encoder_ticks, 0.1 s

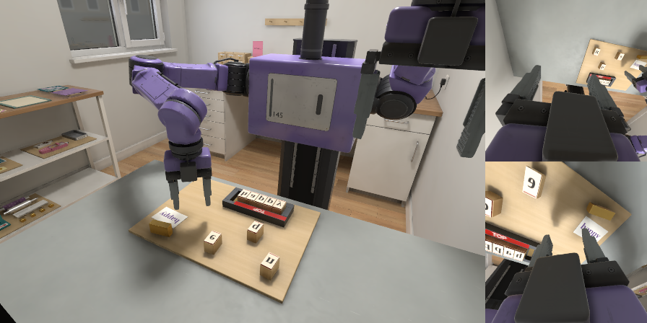R joints 100 38 80 101 -50 -103 54, 495 -121 71, -1 0 -100, 63 -77 -1, 60. L joints 153 13 18 67 16 -110 46, 554 252 328, 0 0 -100, 0 -100 0, 94. Torso joints 651. Camera 889 216 436, -79 -41 -46, -47 88 1
3189,2481,2957,3195,1475,882,2666,60,3791,2199,2251,2810,2228,800,2572,94,651

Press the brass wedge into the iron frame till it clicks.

3200,2465,2923,3069,1484,900,2792,60,3791,2200,2251,2810,2229,800,2572,94,651
